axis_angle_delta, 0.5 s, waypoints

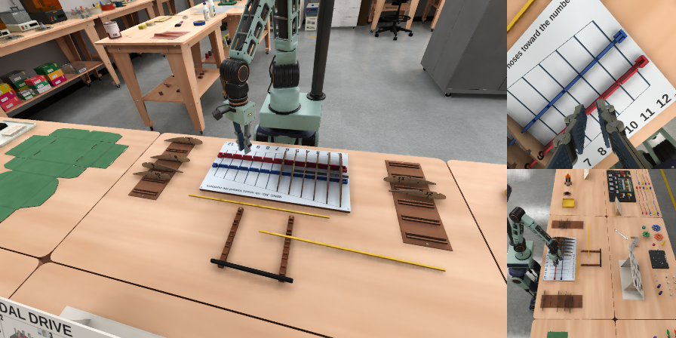R 347 -104 76, 0 1 -100, -48 -88 -1, 19. Base. Camera 1010 140 611, -70 -23 -68, -25 97 -7

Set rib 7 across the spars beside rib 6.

position: -3.1 -17.5 -0.1; rotation: -0.01 0.00 -1.00 34.3
base: 0.0 0.0 0.0
